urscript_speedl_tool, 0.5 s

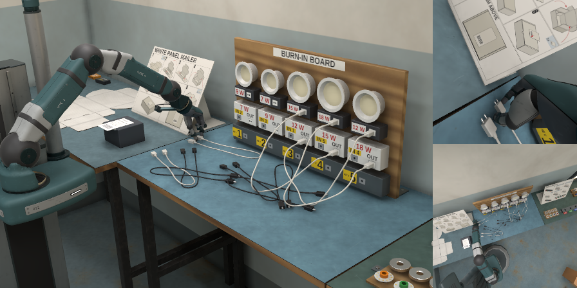R -107 787 2025, 18 98 -11, 52 0 85, 12, tips 15 28 124, 16 67 125, 6 44 74. Base. Camera 802, -2 38 93, 100 5 0

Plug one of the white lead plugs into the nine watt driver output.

speedl(in_tool([0.000, 0.000, 0.000, 0.00, 0.00, 0.00]), a=5)
rq_move(209)
set_thumb([-0.001, -0.017, 0.004])
set_index([-0.003, 0.017, 0.004])
set_middle([0.000, 0.000, 0.001])
set_base([0.000, 0.000, 0.000])
